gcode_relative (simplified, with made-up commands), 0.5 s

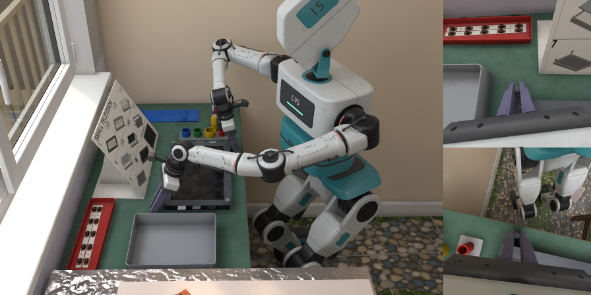R 241 -250 755, -23 9 -97, 35 94 0, 15. L 659 -67 756, 42 -13 -90, -30 -95 0, 15. Base. Camera 1020 1228 1949, -35 -73 -58, -90 44 -1

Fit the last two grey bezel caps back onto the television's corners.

T1 G91 G1 X9.7 Y-12.2 Z43.3 A0.0 B0.0 C0.0 S0.0
T2 G91 G1 X-13.4 Y2.9 Z44.0 A0.0 B0.0 C0.0 S0.0
